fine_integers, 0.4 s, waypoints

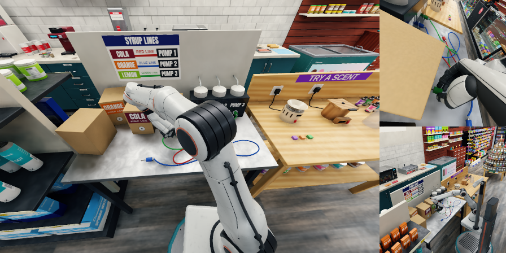R 526 324 64, 14 14 -98, -18 -97 -17, 11, tips 19 49 176, 33 82 178, 10 81 179, -14 61 79, -31 59 72. Base. Camera 23 163 622, 71 4 -70, 6 -100 0
52640,32394,6375,-29648,2925,-1877,1092,1880,4923,17623,3313,8182,17779,983,8109,17876,-1402,6084,7916,-3105,5948,7219,0,0,0

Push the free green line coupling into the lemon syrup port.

49375,32494,6466,-29644,2963,-1911,0,2440,7577,16653,3135,6961,17384,839,6695,17222,-1415,6056,7923,-3045,5944,7225,-24,0,8
